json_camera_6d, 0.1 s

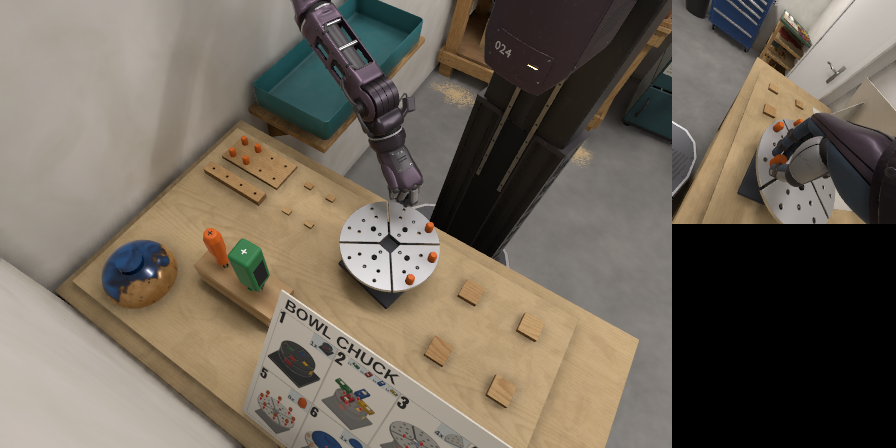R 129 -58 849, -2 50 86, 57 72 -41, 10, tips 12 27 105, 20 48 106, 5 50 105, -8 35 50, -18 34 45. Base. Camera 854, 2 -51 -86
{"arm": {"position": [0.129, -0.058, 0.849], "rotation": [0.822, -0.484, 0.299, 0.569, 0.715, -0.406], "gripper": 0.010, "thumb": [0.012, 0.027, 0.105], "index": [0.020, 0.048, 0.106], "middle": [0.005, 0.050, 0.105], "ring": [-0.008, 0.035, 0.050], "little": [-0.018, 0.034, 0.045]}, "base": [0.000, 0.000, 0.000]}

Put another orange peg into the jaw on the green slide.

{"arm": {"position": [0.137, -0.048, 0.854], "rotation": [0.812, -0.495, 0.309, 0.584, 0.702, -0.409], "gripper": 0.000, "thumb": [0.014, 0.033, 0.103], "index": [0.019, 0.043, 0.104], "middle": [0.005, 0.048, 0.104], "ring": [-0.008, 0.035, 0.050], "little": [-0.018, 0.034, 0.045]}, "base": [0.000, 0.000, 0.000]}
